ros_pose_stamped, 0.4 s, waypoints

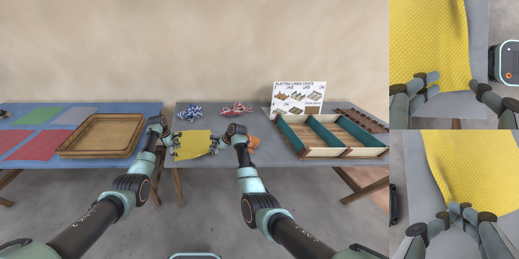R 640 -108 50, 24 39 -89, 97 -10 22, 0, tips 0 -3 145, 12 -1 146, -12 4 147. L 634 107 50, 1 -32 -95, -100 0 -1, 44, tips 0 31 145, 12 -30 146, -12 -30 146. Base. Head 0 42. Camera 136 0 671, 74 0 -67, 0 -100 0
right_pose: {position: {x: 0.6404, y: -0.1077, z: 0.0495}, orientation: {x: -0.705, y: -0.668, z: -0.231, w: 0.060}}
right_gripper: {position: 0.0000}
right_thumb: {thumb_x: 0.0000, thumb_y: -0.0034, thumb_z: 0.1452}
right_index: {index_x: 0.0115, index_y: -0.0006, index_z: 0.1462}
right_middle: {middle_x: -0.0115, middle_y: 0.0035, middle_z: 0.1474}
left_pose: {position: {x: 0.6343, y: 0.1068, z: 0.0498}, orientation: {x: 0.696, y: -0.699, z: 0.119, w: 0.113}}
left_gripper: {position: 0.0444}
left_thumb: {thumb_x: 0.0000, thumb_y: 0.0315, thumb_z: 0.1453}
left_index: {index_x: 0.0115, index_y: -0.0302, index_z: 0.1464}
left_middle: {middle_x: -0.0115, middle_y: -0.0299, middle_z: 0.1464}
base: {forward: 0.0000, left: 0.0000, turn_left: 0.000}
head: {pan: -0.001, tilt: 0.732}

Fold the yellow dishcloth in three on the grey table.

right_pose: {position: {x: 0.6400, y: -0.1083, z: 0.0495}, orientation: {x: -0.704, y: -0.668, z: -0.231, w: 0.060}}
right_thumb: {thumb_x: 0.0000, thumb_y: 0.0102, thumb_z: 0.1379}
right_index: {index_x: 0.0115, index_y: -0.0106, index_z: 0.1407}
right_middle: {middle_x: -0.0115, middle_y: -0.0102, middle_z: 0.1410}
left_pose: {position: {x: 0.6330, y: 0.1051, z: 0.0419}, orientation: {x: 0.706, y: -0.706, z: 0.046, w: 0.035}}
left_gripper: {position: 0.0448}
left_thumb: {thumb_x: 0.0000, thumb_y: 0.0318, thumb_z: 0.1454}
left_index: {index_x: 0.0115, index_y: -0.0303, index_z: 0.1463}
left_middle: {middle_x: -0.0115, middle_y: -0.0296, middle_z: 0.1467}
base: {forward: -0.0004, left: -0.0001, turn_left: 0.000}
